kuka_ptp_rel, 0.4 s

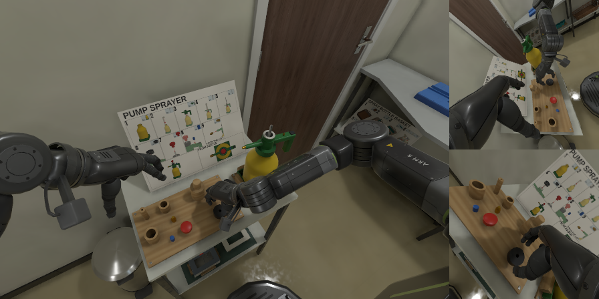R joints 71 21 -99 105 31 -68 78, 432 27 46, 0 0 -100, 93 36 0, 55, tips 15 12 125, 24 82 126, 6 82 125, -10 40 66, -21 39 60. L joints 88 62 -72 104 110 -73 -27, 437 222 302, -1 -1 -100, -35 94 0, 96, tips 15 12 123, 24 -105 124, 7 -106 125, -10 -40 66, -21 -39 60. Torso joints 341. Base. Camera 165 182 703, 55 -33 -76, -48 -88 3

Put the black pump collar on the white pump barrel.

R: PTP_REL {A1 -2.79, A2 -0.44, A3 -0.86, A4 -2.80, A5 -2.91, A6 2.26, A7 0.16}
R: GRIP(55.2)
L: GRIP(69.9)
L: SET_thumb({thumb_x 0.0, thumb_y -17.5, thumb_z 1.0})
L: SET_index({index_x -0.2, index_y 12.2, index_z 1.0})
L: SET_middle({middle_x -0.1, middle_y 16.5, middle_z 0.0})
